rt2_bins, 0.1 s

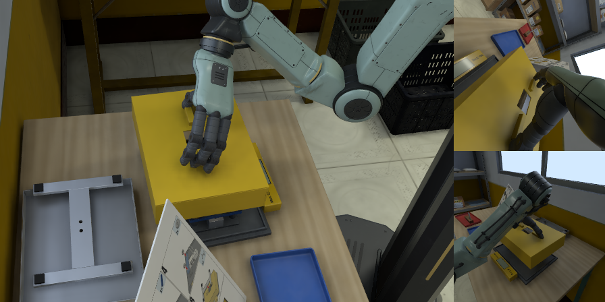R 469 243 166, 38 23 -90, -51 86 1, 115, tips 20 -27 139, 29 146 137, 5 134 142, -17 134 141. Base. Camera 241 959 951, 14 -66 -74, -95 -30 8

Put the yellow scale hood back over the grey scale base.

0 124 129 121 128 128 128 0 128 128 128 128 128 128 128 128 128 128 128 128 128 128 128
